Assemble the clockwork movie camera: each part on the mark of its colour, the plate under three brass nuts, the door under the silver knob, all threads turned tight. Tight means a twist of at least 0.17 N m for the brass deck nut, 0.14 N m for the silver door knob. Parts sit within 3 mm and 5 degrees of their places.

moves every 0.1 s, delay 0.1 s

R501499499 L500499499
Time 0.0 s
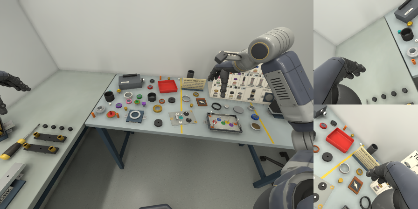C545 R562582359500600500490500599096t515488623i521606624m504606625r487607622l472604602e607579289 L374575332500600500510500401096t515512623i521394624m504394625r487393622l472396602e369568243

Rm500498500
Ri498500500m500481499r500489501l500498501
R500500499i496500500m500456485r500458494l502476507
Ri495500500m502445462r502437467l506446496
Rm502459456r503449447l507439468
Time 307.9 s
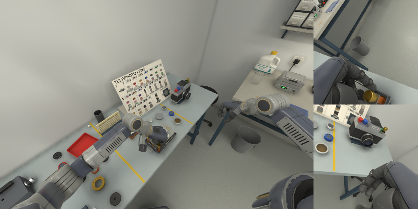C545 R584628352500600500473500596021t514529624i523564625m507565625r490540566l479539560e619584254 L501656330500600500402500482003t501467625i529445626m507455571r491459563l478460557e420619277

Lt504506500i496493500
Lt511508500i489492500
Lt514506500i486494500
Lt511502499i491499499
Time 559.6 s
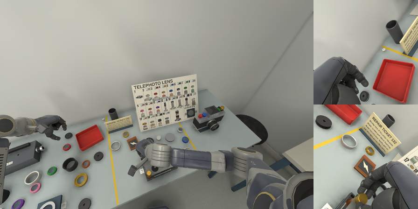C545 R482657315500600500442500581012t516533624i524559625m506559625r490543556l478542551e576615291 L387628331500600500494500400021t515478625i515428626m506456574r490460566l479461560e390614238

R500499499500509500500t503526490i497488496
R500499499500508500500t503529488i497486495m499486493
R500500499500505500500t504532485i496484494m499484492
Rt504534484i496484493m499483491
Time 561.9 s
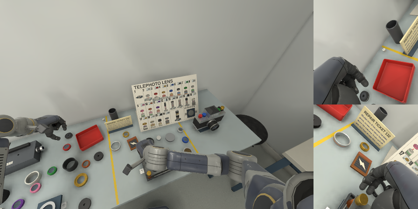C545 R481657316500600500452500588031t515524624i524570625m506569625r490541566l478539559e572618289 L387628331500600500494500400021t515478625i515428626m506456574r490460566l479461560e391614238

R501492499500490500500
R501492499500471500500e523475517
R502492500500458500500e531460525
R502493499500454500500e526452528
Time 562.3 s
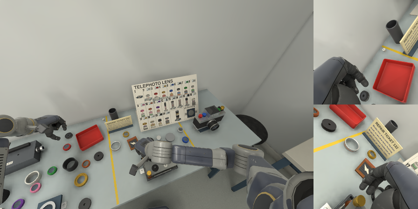C545 R481654316501600500424501564031t515524624i524570625m506569625r490541566l478539560e580608296 L387627331500600500494500400021t515478625i515428626m506456574r490460566l479461560e391614238

R501494499500465501500e515459523
R500496500500484501500
R500498499499496501500
hold
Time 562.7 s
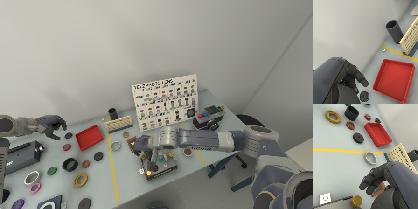C545 R481653315500600500407500537031t515524624i524570625m506569625r490541566l478539560e584598302 L387628331500600500494500400021t515478625i515428626m506456574r490460566l479461560e391614238

R502500499500500500500
R502503499
R502507500500499500500
R501510500
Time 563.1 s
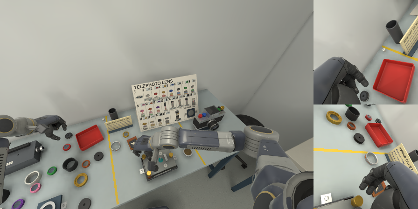C545 R482654316501600500407501536031t515524624i524570625m506569625r490541566l478539560e584598302 L387628331500600500494500400021t515478625i515428626m506456574r490460566l479461560e390614238

R501510499
R501507498
R501503499
hold
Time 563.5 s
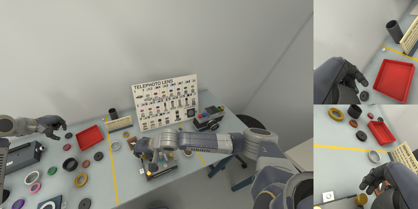C545 R482657316500600500407501536031t515524624i524570625m506569625r490541566l478539560e584599301 L387628331500600500494500400021t515478625i515428626m506456574r490460566l479461560e390614238

hold
Rt500503500i500496500m501497500
Rt500504500i500495500m501496500
Rt500504500i500495500m500496500
Rt500504500i500495500m500496500
Ri500495500m500496500
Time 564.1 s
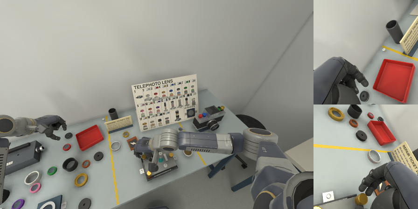C545 R482657316500600500407500536022t516528624i524565625m506565625r490541566l478539560e584599301 L387628331500600500494500400021t515478625i515428626m506456574r490460566l479461560e390614238

Rt499503500i500495500m500496500
Rt499503500i500495500m500496500
Rt500504500i500500499m500496500
Rt500503499i499497499m500499499
Rt501510497i498494498m499496498r500500498l501501498
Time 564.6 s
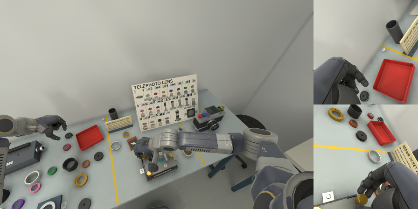C545 R482657316500600500407500536015t515531624i524561625m507561625r490541566l478539560e584599301 L387628331500600500494500400021t515478625i515428626m506456574r490460566l479461560e391614238

Rt501513496i498492498m499494497r500500497
Rl501501497
Rt501513496i499492497r500500497
Rr500500497l501500498
Ri499492498m500494498l500500498
Rr500500497l500500498
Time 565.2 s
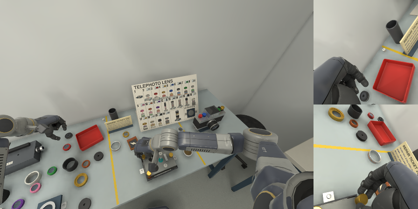C545 R482657316500600500407500536013t515532624i524559625m506560625r490541561l479540555e584599301 L387628331500600500494500400021t515478625i515428626m506456574r490460566l479461560e391614238

hold
Rr500501497l500501498
hold
hold
R501500500500508500500r500501498l500501498
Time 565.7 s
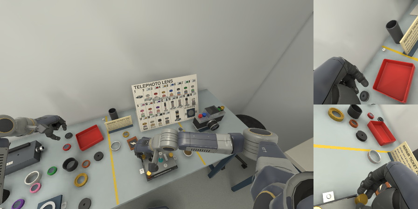C545 R482657316500600500407500536013t515532624i524559626m506560625r490541558l478541553e584599301 L387628331500600500494500400021t515478625i515428626m506456574r490460566l479461560e391614238

R501501500500516500500
R501500500501520500500
R501500499501520500500t502515495i498492497m500493497r500501499
R501501500500519500500t502513496i498493497m500494497
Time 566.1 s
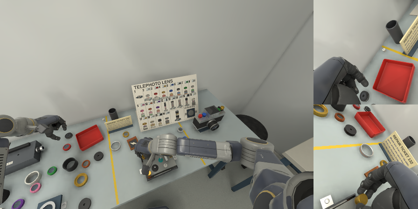C545 R481657316500600500420500560013t514532624i524559626m506560625r490542556l478542551e581609294 L387627331500600500494500400021t515478625i515428626m506456574r490460566l479461560e390614238

R501500500500519500500
R501500499500519500500t502514496e486516491
R501500499500518500500t502513496m500495498
R501500499501511500500
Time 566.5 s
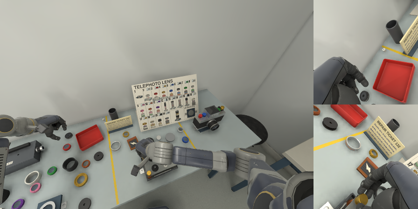C545 R481657316500600500440500580013t514532624i524559625m506560625r490543556l478542551e576616290 L387627331500600500494500400021t515478625i515428626m506456574r490460566l479461560e390614238

hold
hold
R502500500500508499500t503514496m500494497
R502500500500516500500
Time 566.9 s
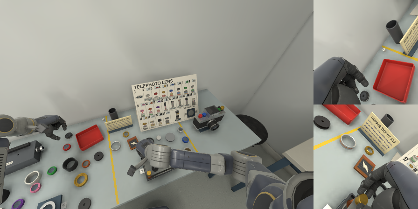C545 R481657316500600500447500585013t514532624i524559625m506560625r490543556l478542551e574618288 L387627331500600500494500400021t515478625i515428626m506456574r490460566l479461560e390614238

R501500500500519500500t503516495i498492497m500493497e483511494
R501500500500520500500t503518494i498491497m499492497
R502500500500520500500t503513496i498493498m499494498
R502500500500519500500t504514496
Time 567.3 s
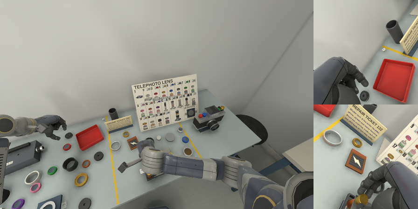C545 R482657316500600500474500597013t514532624i524559625m506560625r490543556l478542551e566623285 L387627331500600500494500400021t515478625i515428626m506456574r490460566l479461560e391614238

R502500500500519500500t504516495i498492497m500493497
R501500499500518500500t505518494i498490496e481503501
R501500499500511500500t505519494i498489496m500493497
hold
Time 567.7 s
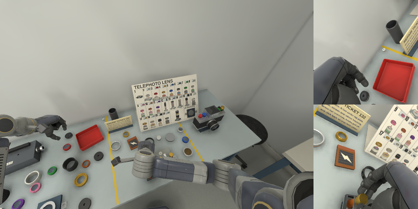C545 R482657316500600500498500600012t513532624i524559625m506559624r490543556l478542551e559625285 L387627331500600500494500400021t515478625i515428626m506456574r490460566l479461560e391614238

hold
Rt505514496i498492498m500495498
Rt502505499i499497499m500498499
Rt500499500i500501500m500501500
Rt500498500i500502500m500502500
Rt500497500i500503500m500503500
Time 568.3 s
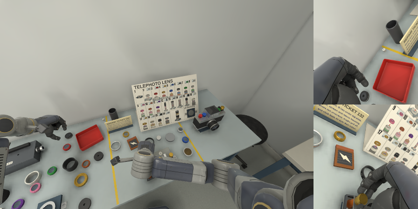C545 R482657316500600500498500600016t513530624i525561626m506561625r490543556l478542551e559625285 L387627331500600500494500400021t515478625i515428626m506456574r490460566l479461560e391614238

Rt500496500i500504500m500504500
Rt501495500i500507499m500506500r500500503l501498502
Rt502497500r500499504l501498505
Ri499504500r500497505l500499504
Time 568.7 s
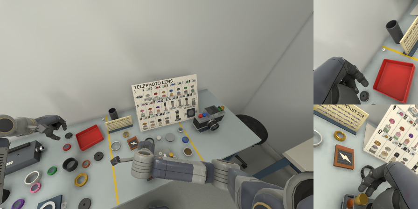C545 R482658316500600500498500600027t513525624i524567625m506567625r490542559l479540553e559625285 L387627331500600500494500400021t515478625i515428626m506456574r490460566l479461560e391614238

Rr500498506l500499503
Rm500501501
Rr500501503l500500502
Rr500500502l500500502
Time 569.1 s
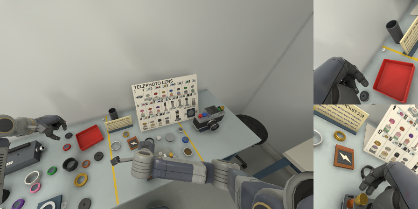C545 R482658316500600500498500600029t514525624i524569625m506568625r490540564l478539556e559625285 L387627331500600500494500400021t515478625i515428626m506456574r490460566l479461560e391614238

hold
R501500499501498500500l501500502
R501500499500486500500
R500499499500473500500
R501499500500467500500l500500501e532486508
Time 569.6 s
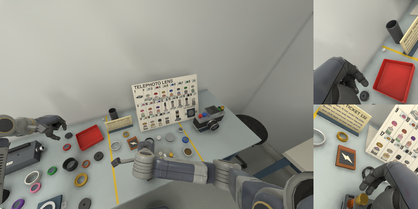C545 R482658316500600500483500599029t514525624i524569625m506569626r490540566l479539559e565624285 L387627331500600500494500400021t515478625i515428626m506456574r490460566l479461560e391614238

R502500499500466500500
R502500499500466500500
R501499499500466501500e528472519
R500499499499466501500
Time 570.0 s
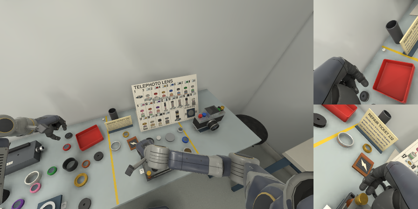C545 R482658316501600500441500581029t514525624i524569625m506569626r490540566l479539560e575618288 L387627331500600500494500400021t515478625i515428626m506456574r490460566l479461560e390614238

R501500499499469500500
R501499500500481500500
hold
hold
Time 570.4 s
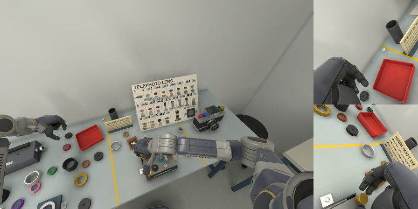C545 R481657316501600500413500549029t514525624i524569625m506569626r490540566l479539560e583605297 L387627331500600500494500400021t515478625i515428626m506456574r490460566l479461560e390614238

hold
R501499499500500500500t501504501i500495500m500494500
R501499499
Rt500504500i500495500m500494499
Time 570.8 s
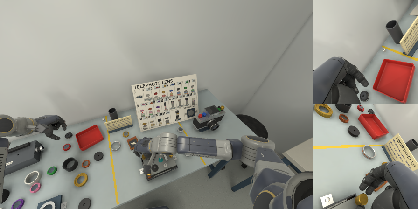C545 R482657316501600500413500549027t515526624i524568625m506567626r490540566l479539560e583605297 L387627331500600500494500400021t515478625i515428626m506456574r490460566l479461560e390614238

R501499499t500506500i500495500m500494500
Ri500495500m500495500
Rt500502500i500495500m500500499
Rt500503499i500499500m500498499
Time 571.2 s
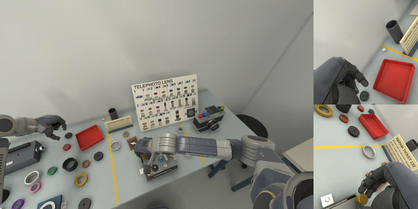C545 R481657316501600500413500549016t515530625i524561626m506561626r490540566l479539560e583605297 L387627331500600500494500400021t515478625i515428626m506456574r490460566l479461560e390614238

Rt502517494i499493497m500491496r500500499l500500499
Rt503528489i498488495m499485494r500500497l500500497
Rt503529488i498487494l501500497
Ri497487495r500500497
Rt503527489r500500497l501501498
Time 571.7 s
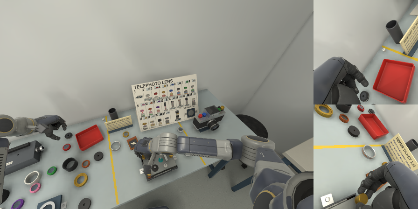C545 R482657316501600500413501549012t515533624i524559625m506559625r490540563l479539557e583605297 L387627331500600500494500400021t515478625i515428626m506456574r490460566l479461560e390614238

Rl500500498
Rr500500497l500500498
Rr500500497l500500498
hold
